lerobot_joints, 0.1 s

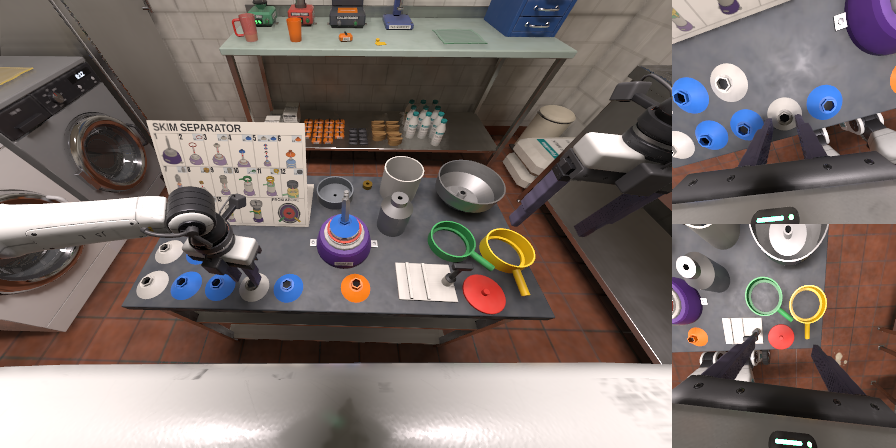R joints 113 79 -105 112 -84 95 -136, 386 -400 249, 0 0 -100, -21 -98 0, 104. L joints 75 55 -100 121 -109 76 -121, 357 219 62, 0 0 -100, -18 -98 0, 42. Torso joints 349. Base. Camera 143 0 588, 58 0 -81, 0 -100 0
{"right_j1.pos": 113.1, "right_j2.pos": 79.4, "right_j3.pos": -105.5, "right_j4.pos": 111.8, "right_j5.pos": -83.6, "right_j6.pos": 95.2, "right_j7.pos": -135.9, "right_grip.pos": 82, "left_j1.pos": 75.0, "left_j2.pos": 54.7, "left_j3.pos": -99.7, "left_j4.pos": 121.0, "left_j5.pos": -109.4, "left_j6.pos": 76.2, "left_j7.pos": -120.7, "left_grip.pos": 32, "t1.pos": 348.9, "forward.pos": 0.0, "left.pos": 0.0, "turn_left.pos": 0.0}

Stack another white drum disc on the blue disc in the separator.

{"right_j1.pos": 113.1, "right_j2.pos": 79.3, "right_j3.pos": -105.5, "right_j4.pos": 111.8, "right_j5.pos": -83.5, "right_j6.pos": 95.2, "right_j7.pos": -135.9, "right_grip.pos": 82, "left_j1.pos": 74.5, "left_j2.pos": 54.6, "left_j3.pos": -100.0, "left_j4.pos": 120.7, "left_j5.pos": -109.9, "left_j6.pos": 75.7, "left_j7.pos": -120.7, "left_grip.pos": 32, "t1.pos": 348.8, "forward.pos": 0.0, "left.pos": 0.0, "turn_left.pos": 0.0}
